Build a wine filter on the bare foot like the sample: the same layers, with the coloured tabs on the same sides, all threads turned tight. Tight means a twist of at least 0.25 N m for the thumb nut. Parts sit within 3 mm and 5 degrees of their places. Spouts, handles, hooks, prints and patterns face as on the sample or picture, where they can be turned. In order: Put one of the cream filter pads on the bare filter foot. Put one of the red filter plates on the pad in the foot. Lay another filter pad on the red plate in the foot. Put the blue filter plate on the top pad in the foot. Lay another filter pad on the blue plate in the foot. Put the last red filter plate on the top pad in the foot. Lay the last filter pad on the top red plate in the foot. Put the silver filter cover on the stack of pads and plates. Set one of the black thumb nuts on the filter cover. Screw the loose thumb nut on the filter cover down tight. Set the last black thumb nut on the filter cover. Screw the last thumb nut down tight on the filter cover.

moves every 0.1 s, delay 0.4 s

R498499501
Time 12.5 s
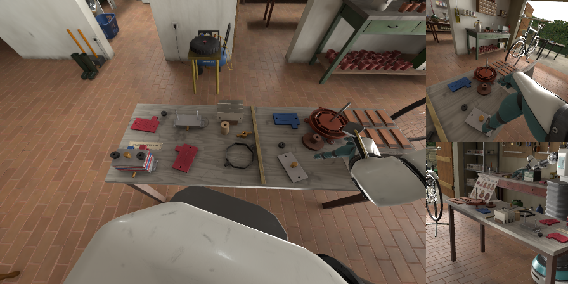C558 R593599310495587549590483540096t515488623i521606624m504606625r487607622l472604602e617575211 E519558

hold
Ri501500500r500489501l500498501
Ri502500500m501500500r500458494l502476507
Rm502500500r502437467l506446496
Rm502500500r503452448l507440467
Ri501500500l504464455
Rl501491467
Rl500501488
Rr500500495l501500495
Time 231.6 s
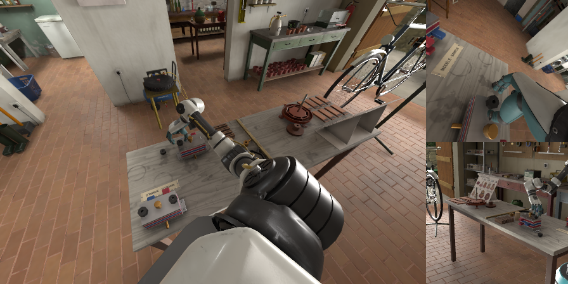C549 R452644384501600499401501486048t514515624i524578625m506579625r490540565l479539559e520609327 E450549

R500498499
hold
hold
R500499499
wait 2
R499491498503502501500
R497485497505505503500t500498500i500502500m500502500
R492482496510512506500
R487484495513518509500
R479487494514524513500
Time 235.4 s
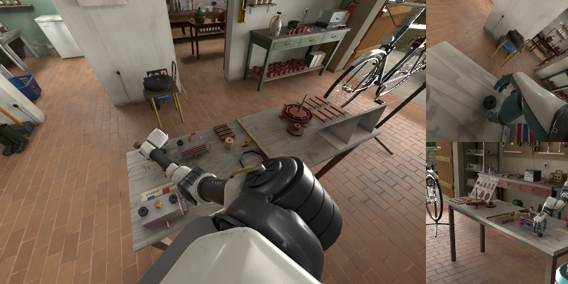C549 R422668389501600501460500592052t515513624i524580625m506580625r490540566l479539559e483613305 E450549

R500503499t501508500i500496500m500497500r500500499l500500499
R500503499t500505500i500495500m500495500r500500501l501500500
R501502499t500504500i500495500r500500501l500500501
R500501499t500503500i500496500m500496500l500500501
R500500499i500496500m500496500
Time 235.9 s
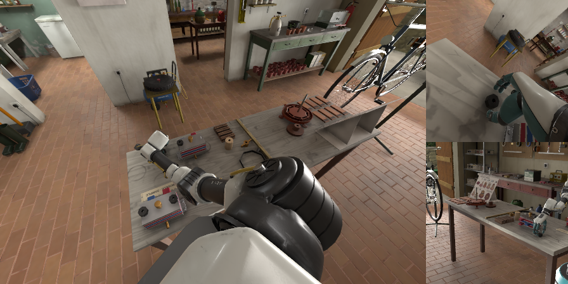C549 R422671389501600501460499592051t515514624i524580625m506580625r490540566l479539559e483613305 E450549

Rt500503500i500496500m500496500
R500500499t500503500i500496500m500496500
Rt500503500i500496500m500496500
Rt500504500i500496500m500496500
Rt500499500i500501500m500496500
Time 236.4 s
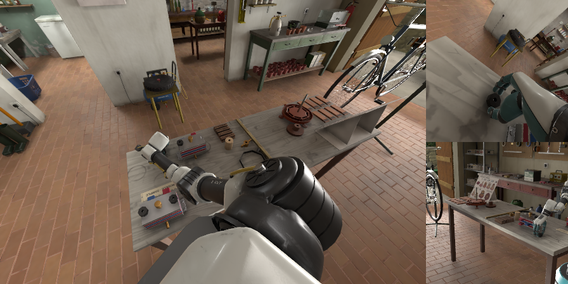C549 R422673389501600501460499592037t515521624i524572625m506574625r490540566l478539560e483612306 E450549

Rm500496500
Rt500506499i499497499m500499499r500500499l501500499
Rt501512498i499494499m500498499r500500497l501500497
R500498498t500510498i500496499m500499499
R500495498500499501500t501509498i500495499m500497499r500500497l501500497
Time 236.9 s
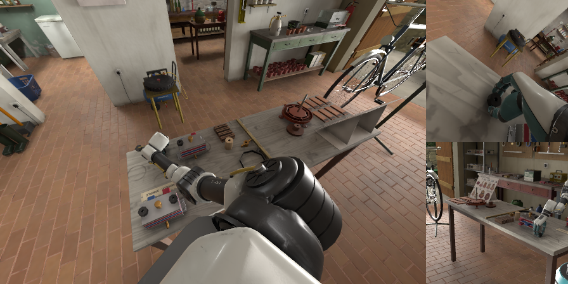C549 R422673389501600501460499592030t515523624i524569625m506568625r490540566l478539560e483612306 E450549

R501485498502498502500t501510498i499494499m500495499r500500497
R502473499505496503500t501510498m500495498r500500497l500500498
R505462502510490504500t501511498i499493499m500495498r500500497l500500498
R508455505514484505500r500500497l500500498
R512455508517480505500t502511498l500501498
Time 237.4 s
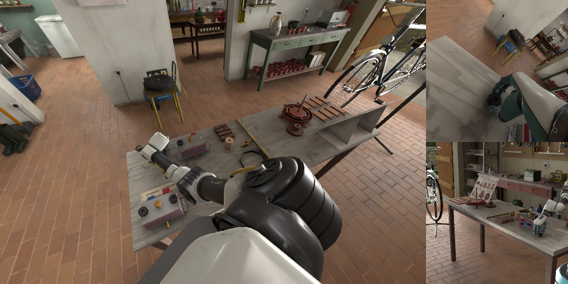C549 R422673389501600501460499592028t515525624i524568625m506568625r490540563l479539557e483612306 E450549

R515457509518478503500r500501497l500501498
R519462509517477500500t502513497i499493498m500495498
R522463509518476497500t502511498m500496499l500501499
R525467507517476495500i499494498r499501499l500501499
R529469506516476493500
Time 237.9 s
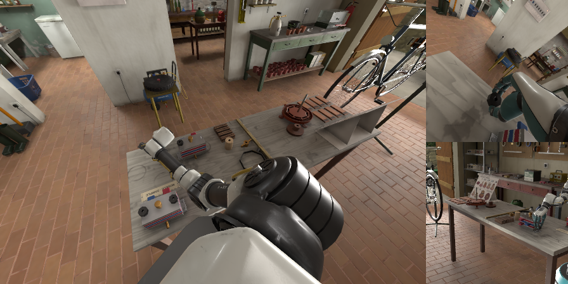C549 R424657392492598517445482581028t515525624i524568625m506567625r490540559l479540553e493619303 E450549

R533473505514476490500t501513497m500495499r500501499l500501499
R538476504512476487500i499493499r500502499
R542481503508477485500t501514496m500494498
R544485502504477484500t502516496i499491498
R544491501500477483500m500493497
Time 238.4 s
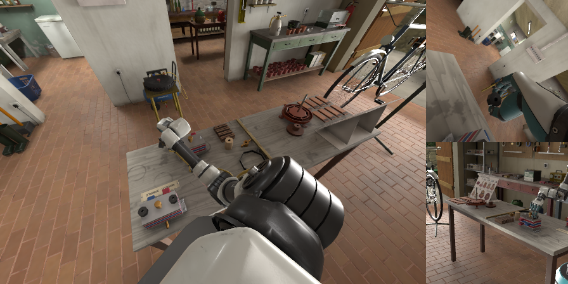C549 R435641397486591539418467547028t515525624i524568625m506567625r490542556l478541551e510622307 E450549

R545495499496477483500
R544500499491477484500
R542504499487477485500
R539508501484478488500
R535510501482479490500
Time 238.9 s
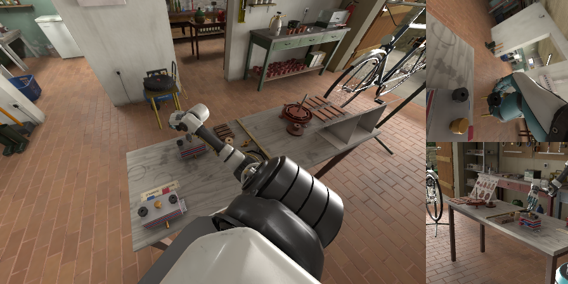C549 R454633399490589546402485509027t515525624i524568625m506567625r490543556l478542551e534614320 E450549

R528512501481482493500
R521513500481485495500
R512513500484490497500
R506510499488494498500
R502505499493497498500
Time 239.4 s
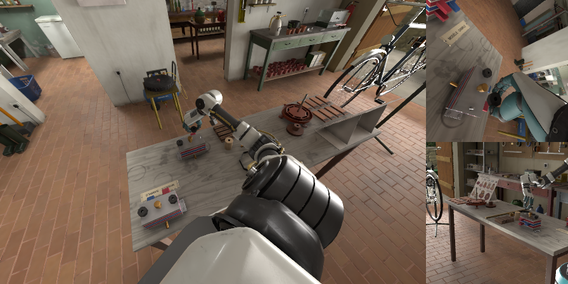C549 R473636398498597525404505473027t515525624i524568625m506567625r490543556l478542551e544599332 E450549

R501501498497499499500t502511498i499493498m499496499
hold
Rm500496499
hold
R500499499500501500500
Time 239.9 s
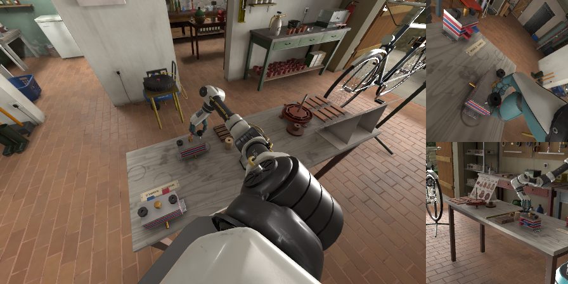C549 R479642397500600502410501457027t515525624i524568625m506567625r490543556l478542551e532596337 E450549

R499500499499502500500
R499502499
R500503499499501500500
R500504499
R500504499
